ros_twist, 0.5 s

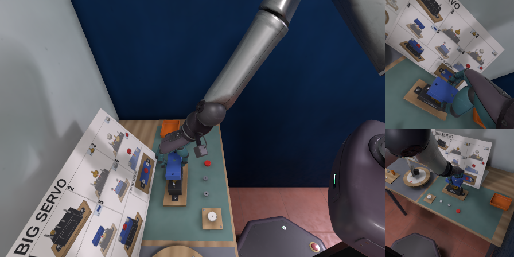R 530 152 126, 1 0 -100, 80 60 1, 41, tips 15 19 124, 24 74 126, 6 74 125, -10 41 57, -21 41 53. Base. Camera 257 384 616, 46 -57 -69, -79 -61 -3

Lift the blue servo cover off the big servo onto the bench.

twist: {linear: {x: 0.101, y: -0.167, z: -0.003}, angular: {x: 0.00, y: 0.00, z: 0.00}}
gripper: {position: 0.026}
thumb: {thumb_x: 0.002, thumb_y: 0.002, thumb_z: 0.000}
index: {index_x: 0.000, index_y: 0.000, index_z: 0.000}
middle: {middle_x: 0.000, middle_y: 0.000, middle_z: 0.000}
ring: {ring_x: -0.001, ring_y: 0.001, ring_z: -0.002}
little: {little_x: -0.001, little_y: 0.002, little_z: -0.004}
cmd_vel: {linear: {x: 0.000, y: 0.000}, angular: {z: 0.000}}
